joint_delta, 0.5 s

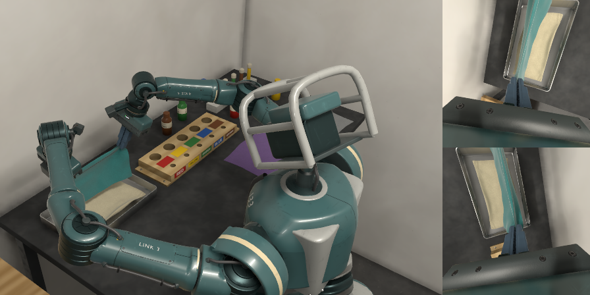R joints 103 16 -87 63 -87 81 -42, 616 -43 183, 30 20 -93, 95 -2 30, 2. L joints 107 32 -96 68 -78 77 -57, 625 172 185, 30 -22 -93, -95 2 -31, 2. Torso joints 294. Base. Camera -256 798 1031, 43 -69 -58, -83 -55 4

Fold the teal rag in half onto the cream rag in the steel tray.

R487435498350491483413498 L475434507362497491424498 B500500500
